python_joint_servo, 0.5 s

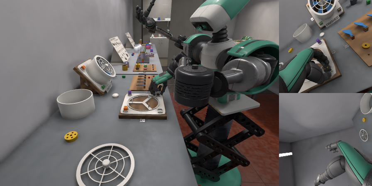R joints 98 98 -61 129 25 31 -126, 395 -189 1333, -11 69 72, 78 51 -37, 96, tips 15 -12 123, 21 106 124, 4 106 125, -13 107 122, -28 104 102. L joints 102 26 -91 139 51 -95 105, 349 -39 896, 1 -9 -100, -99 14 -2, 24, tips 15 -27 124, 24 -67 125, 6 -66 125, -10 -41 66, -21 -39 60. Torso joints 179. Camera 523 656 1237, -9 -90 -43, -99 11 -1
right.servo_j([1.714, 1.713, -1.061, 2.245, 0.438, 0.533, -2.197])
right.gripper.move(0.096)
right.move_thumb(0.015, -0.012, 0.123)
right.move_index(0.021, 0.106, 0.124)
right.move_middle(0.004, 0.106, 0.125)
right.move_ring(-0.013, 0.107, 0.122)
right.move_little(-0.028, 0.104, 0.102)
left.servo_j([1.773, 0.452, -1.582, 2.420, 0.886, -1.657, 1.828])
left.gripper.move(0.024)
left.move_thumb(0.015, -0.027, 0.124)
left.move_index(0.024, -0.067, 0.125)
left.move_middle(0.006, -0.066, 0.125)
left.move_ring(-0.010, -0.041, 0.066)
left.move_little(-0.021, -0.039, 0.060)
torso.move(0.179)

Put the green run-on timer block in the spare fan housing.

right.servo_j([1.487, 1.903, -0.926, 2.351, 1.122, 0.193, -2.066])
left.servo_j([1.776, 0.452, -1.580, 2.421, 0.891, -1.657, 1.828])
left.move_middle(0.006, -0.067, 0.125)
torso.move(0.178)
